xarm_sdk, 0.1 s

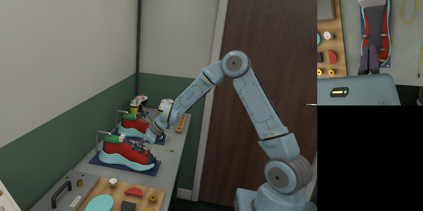R 613 -153 128, 63 9 -78, 14 -99 0, 2. Camera 367 722 630, 19 -92 -33, -97 -22 7
arm.set_servo_cartesian([613.5, -153.0, 128.2, -179.8, -39.2, 7.7])
arm.set_gripper_position(21)

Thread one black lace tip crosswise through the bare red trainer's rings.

arm.set_servo_cartesian([618.6, -140.7, 130.5, -180.0, -36.7, 7.8])
arm.set_gripper_position(0)
